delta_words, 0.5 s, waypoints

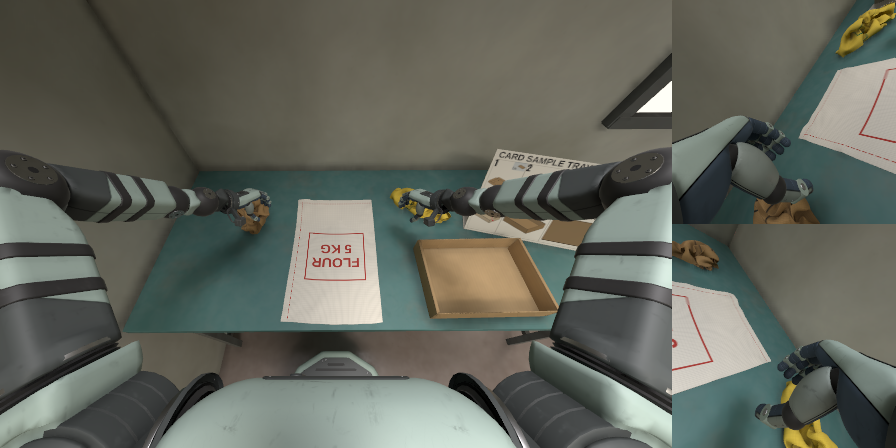R 227 575 442, -19 98 5, -43 -13 89, 45, tips 12 10 104, 17 68 105, 3 68 105, -11 69 102. L -235 574 445, 19 98 7, -42 14 -90, 45, tips 13 -11 104, 17 -68 105, 3 -68 105, -11 -69 102. Base. Head 0 55. Camera 1546, 0 82 57, 100 0 0

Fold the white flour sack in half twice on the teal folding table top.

R up 2 near 3 tipaway 0 open 1t500500500i500500500m500500500r500500500 L left 1 up 2 near 3 tipaway 0 open 1i500500500m500500500r500500500 B397509502
